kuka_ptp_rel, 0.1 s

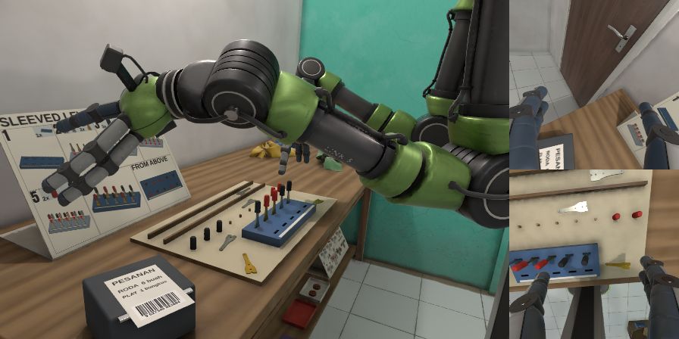R joints -7 0 118 42 -107 113, 434 -108 137, 0 0 -100, 0 -100 0, 126, tips 0 -74 146, 12 73 147, -12 73 147. L joints 36 -12 128 46 -48 85, 509 474 261, 65 57 -50, 75 -58 32, 126, tips 0 75 145, 12 -74 147, -12 -74 147. Torso joints 647. Base. Camera 109 739 364, 44 -86 -27, -88 -47 4

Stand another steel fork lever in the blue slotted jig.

R: PTP_REL {A1 0.06, A2 0.05, A3 0.05, A4 0.04, A5 -0.11, A6 0.03}
R: SET_thumb({thumb_x 0.0, thumb_y 3.9, thumb_z 0.1})
R: SET_index({index_x 0.0, index_y -4.7, index_z -0.7})
R: SET_middle({middle_x 0.0, middle_y -3.0, middle_z -0.6})
